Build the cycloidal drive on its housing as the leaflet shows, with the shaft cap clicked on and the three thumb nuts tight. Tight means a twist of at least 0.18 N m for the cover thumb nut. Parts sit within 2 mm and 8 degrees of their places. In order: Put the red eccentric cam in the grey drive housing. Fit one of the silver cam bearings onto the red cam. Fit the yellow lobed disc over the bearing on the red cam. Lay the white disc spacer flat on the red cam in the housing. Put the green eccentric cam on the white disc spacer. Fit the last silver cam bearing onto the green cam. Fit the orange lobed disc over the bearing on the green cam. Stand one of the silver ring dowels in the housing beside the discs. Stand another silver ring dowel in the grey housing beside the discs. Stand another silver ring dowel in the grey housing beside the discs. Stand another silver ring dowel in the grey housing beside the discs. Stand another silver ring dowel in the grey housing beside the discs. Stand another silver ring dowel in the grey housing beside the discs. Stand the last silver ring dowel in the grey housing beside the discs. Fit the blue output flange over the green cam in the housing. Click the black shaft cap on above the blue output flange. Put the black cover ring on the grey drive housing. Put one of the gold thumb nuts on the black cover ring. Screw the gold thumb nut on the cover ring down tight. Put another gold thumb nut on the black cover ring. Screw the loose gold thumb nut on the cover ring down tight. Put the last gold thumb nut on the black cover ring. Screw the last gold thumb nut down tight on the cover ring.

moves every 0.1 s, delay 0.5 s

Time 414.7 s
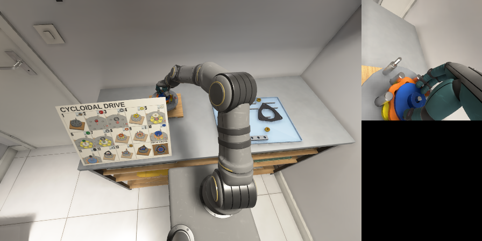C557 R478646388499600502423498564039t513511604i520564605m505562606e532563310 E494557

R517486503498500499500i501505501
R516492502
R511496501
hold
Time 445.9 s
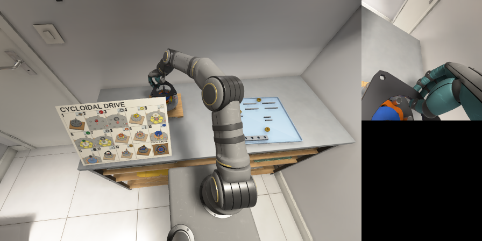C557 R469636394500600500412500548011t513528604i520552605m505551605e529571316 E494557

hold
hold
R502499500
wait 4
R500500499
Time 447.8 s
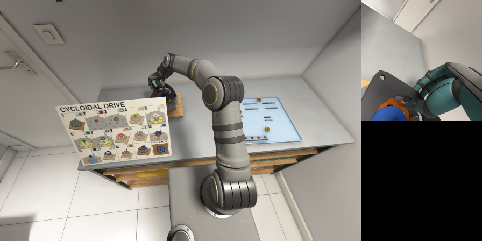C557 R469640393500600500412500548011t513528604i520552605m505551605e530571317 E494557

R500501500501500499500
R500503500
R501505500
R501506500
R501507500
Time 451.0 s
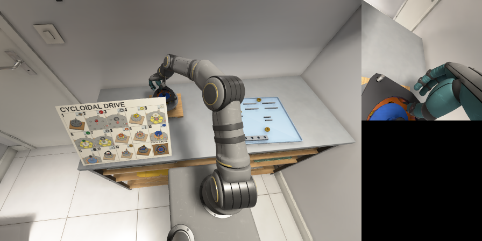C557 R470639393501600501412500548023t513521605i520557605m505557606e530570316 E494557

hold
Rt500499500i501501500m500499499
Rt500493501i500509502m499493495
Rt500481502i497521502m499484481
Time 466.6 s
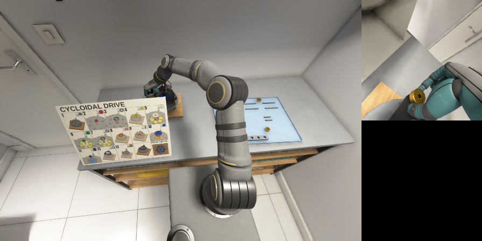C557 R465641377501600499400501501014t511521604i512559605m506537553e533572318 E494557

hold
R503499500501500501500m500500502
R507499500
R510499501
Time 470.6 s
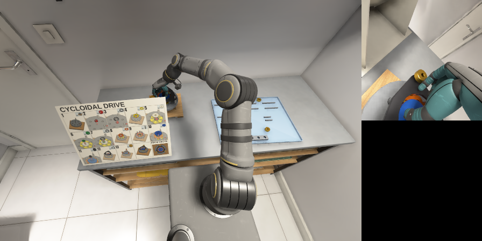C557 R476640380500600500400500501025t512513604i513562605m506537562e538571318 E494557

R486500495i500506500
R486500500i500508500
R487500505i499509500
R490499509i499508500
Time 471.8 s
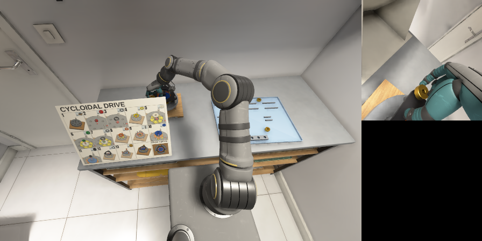C557 R469641377500600500400500501029t512513604i513571605m506537562e536570317 E494557

R502500500i501491500
Ri502490500
R504500501
R507500503i502490499
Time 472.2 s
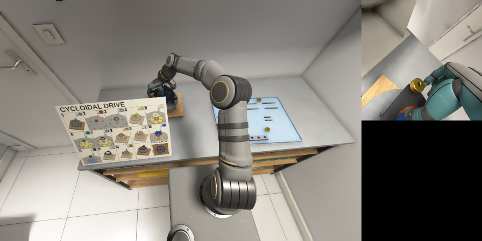C557 R470640380500600500400500501029t512513604i511571606m506537562e536572318 E494557

R511501505i502489499
R515501504i503489499
R516500501
R514500496
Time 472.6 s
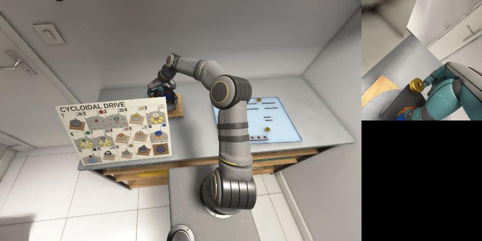C557 R470640380500600500400500501028t512513604i511569606m506537562e536572318 E494557

R511499492
R508500489i501500499
R504500487i500502500
R500499486i499504500
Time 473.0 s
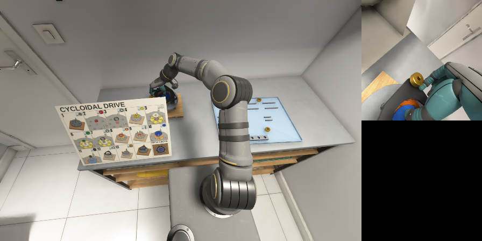C557 R471640380500600500400500501025t512513604i512563605m506537562e535572318 E494557

R496499486i499506501
R492499488i499507501
R489500490i499508501
R486500494
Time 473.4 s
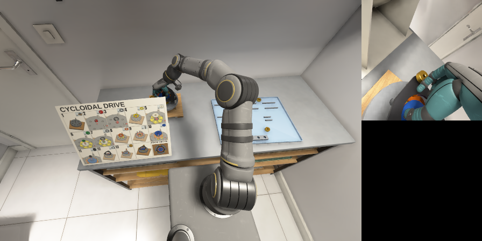C557 R476641379500600500400500501022t512513604i514558604m506537562e539571317 E494557

R486500499i499508500
R486500504i499509500
R489500508i499508500
R493500512i498507500
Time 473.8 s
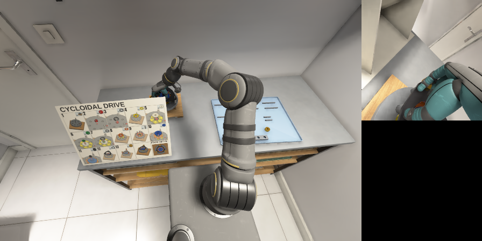C557 R475641375500600500400500501024t512513604i513561605m506537562e540568315 E494557

R497500514
R502500516
R506500514i499498500
R509499513i500496500
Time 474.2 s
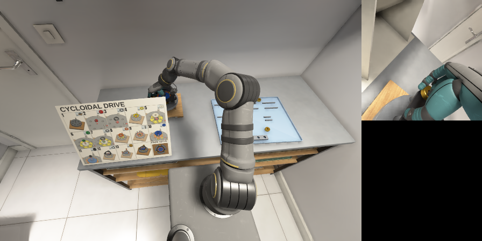C557 R470641374500600500400500501026t512513604i514565605m506537562e538568315 E494557

R512499510i500494500
R514499506i501492500
R515499502i501492500
R514500497i502492500
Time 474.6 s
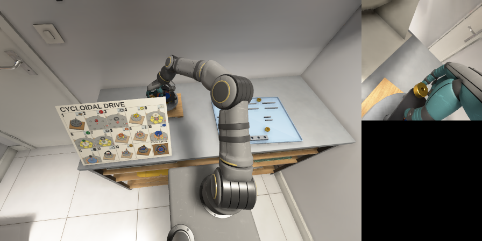C557 R469641378500600500400500501030t512513604i512573605m506537562e536571317 E494557

R511499493i502494500
R507500489
R503500487
R500500485i501500501
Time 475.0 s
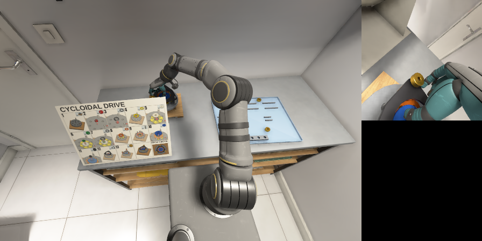C557 R473641381500600500400500501028t512513604i511570605m506537562e537573319 E494557

R496500485
R492500487i501503501
R488501490i500504500
R486500494i500505500
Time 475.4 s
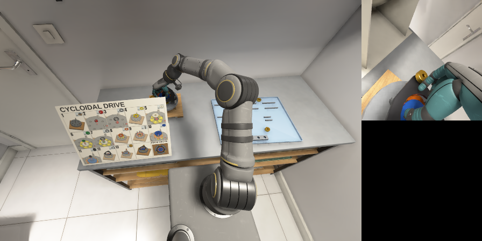C557 R476641379500600500400500501024t512513604i513562605m506537562e539571317 E494557

R486500498i500507500
R487500503i499508500
R489500508i499508500
R493500511i498507500
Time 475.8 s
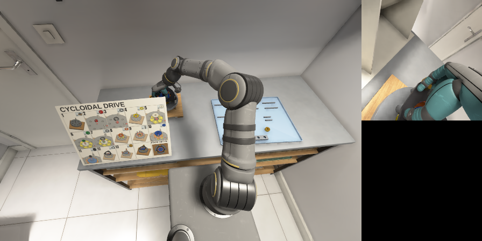C557 R475641375500600500400500501023t512513604i514560606m506537562e540568315 E494557

R497500515i498506500
R502500516
R506500516i498500500
R510499514i499496500
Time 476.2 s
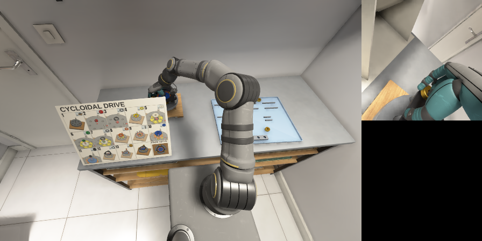C557 R470641374500600500400500501025t512513604i514563605m506537562e538568315 E494557

R513499511i499494500
R514499507i500493500
R515499502i501492500
R513499497i502491500
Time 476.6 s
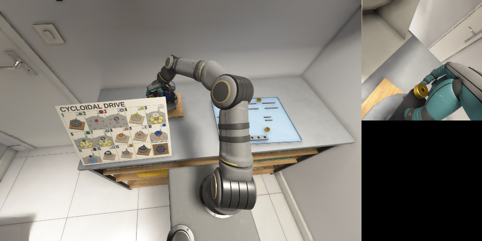C557 R469641378500600500400500501029t512513604i513573605m506537562e536571318 E494557

R511499493i502493500
R508500489
R505500488i502498500
hold
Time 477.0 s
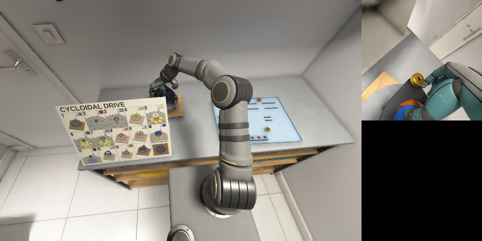C557 R473641381500600500400500501028t512513604i511570605m506537562e537573319 E494557

R501500495i501501500
Ri500503500
hold
Ri500504500
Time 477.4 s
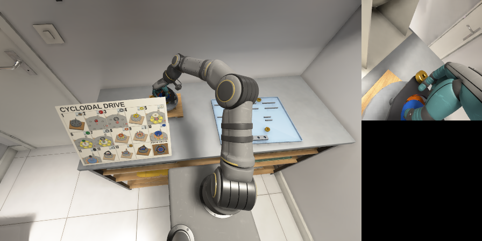C557 R476641379500600500400500501024t512513604i512562605m506537562e539571317 E494557

Ri500505500
R499500498
R497500496i499506500
R496500494i499506501
R495501493
R494501493i500507501
R493501494i500508500
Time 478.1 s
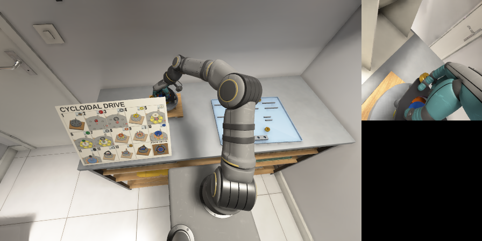C557 R476641377500600500400500501024t512513604i513562605m506537562e540569316 E494557

R492501495
R491501495i500509500
R491501497i500511500
R502500502
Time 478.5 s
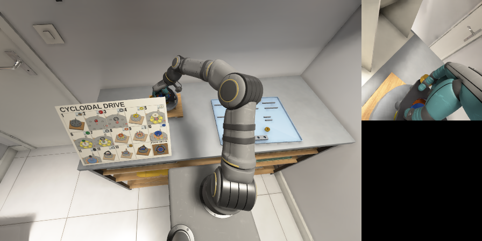C557 R476641376500600500400500501024t512513604i512563605m506537562e540568315 E494557

Ri499510499
hold
Ri498503500
Ri498500500
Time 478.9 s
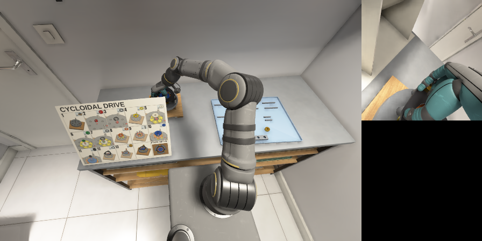C557 R474641374500600500400500501024t512513604i513562605m506537562e539568315 E494557

Ri497499500
R499499503i497497500
R497498503i497496500
R495498503i497496500
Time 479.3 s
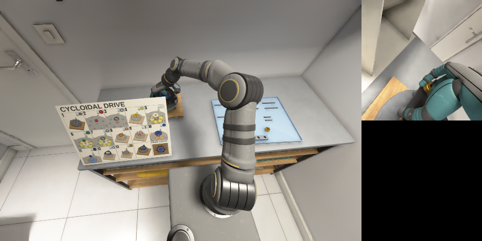C557 R474641374500600500400500500029t512513604i515572605m506537562e540568315 E494557

R495498503i497496500
R494498503
R493498504i496499499
R493498504
R493498506
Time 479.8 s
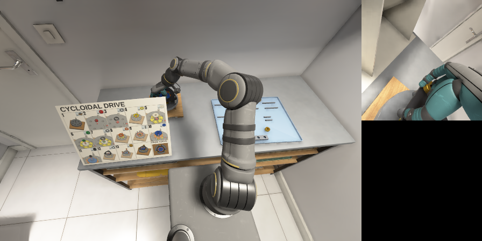C557 R474641374500600500400500500028t512513604i514570606m506537562e540568315 E494557

R494498507i496504500
R494498508i496505500
R496498510i496506500
R498498511i497507500
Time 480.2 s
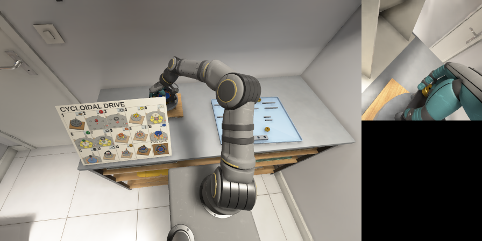C557 R472641374500600500400500500025t512513604i514563606m506537562e538568316 E494557

R499499512
R500499511i498505500
hold
hold
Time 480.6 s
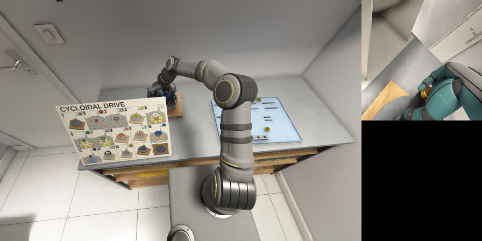C557 R470641375500600499400500500024t512513604i513562605m506537562e537569316 E494557

hold
Ri497501499
hold
hold
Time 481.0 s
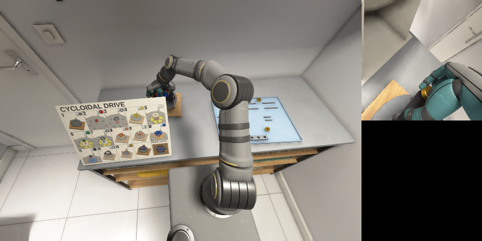C557 R469641377500600499400500500026t512513604i512567605m506537562e536571318 E494557

R501498503i497500500
R501496501
R500492501501499501500i497499500
R499487502501496501500
R496486505501491501500
R493489508501486500500
R491495510500482500500i499498500
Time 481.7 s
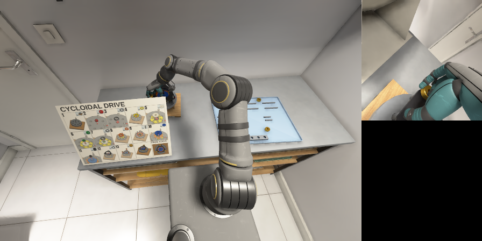C557 R469641377500600500400500500027t512513604i513567605m506537562e536571318 E494557

R490498509500479500500i501499500
R490500508500479500500
R491500508500480500500
R492500507501484500500i501500500
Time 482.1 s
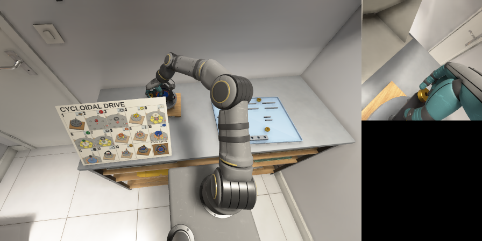C557 R468638377500600500400500496027t512513604i511567605m506537562e535571318 E494557

R495500505500487500500
R497500503500492500500
hold
hold
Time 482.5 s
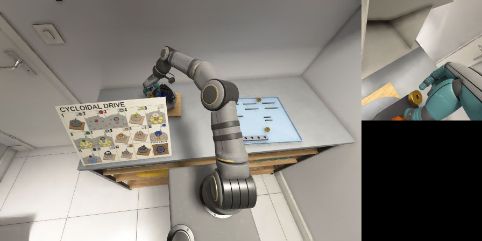C557 R465636380500600500403500475026t512513604i512566605m506537562e529580323 E494557

R501499500
hold
hold
R501499500500501500500
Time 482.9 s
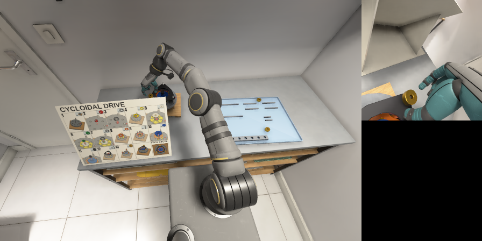C557 R463637382499600500409500459026t512513604i513566605m506537562e521592325 E494557

R501499499500505500500
R502500499500511500500
R504500498500517500500
R504501498500521500500
R505501497500523500500
